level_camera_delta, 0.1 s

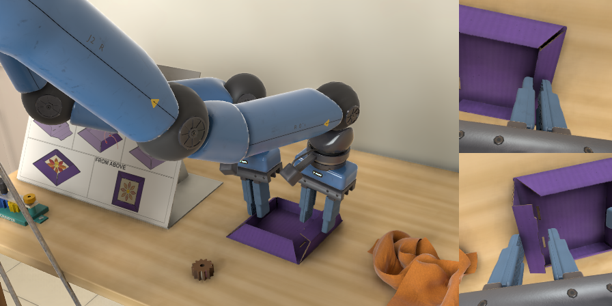R 106 663 984, -12 99 9, -79 -15 59, 34. L 6 683 1060, 6 100 -4, -80 7 60, 10. Base. Camera 710, -3 47 88, 100 7 0

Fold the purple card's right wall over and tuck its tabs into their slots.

R490505509507500508496 L501507500499500499497 B500500500
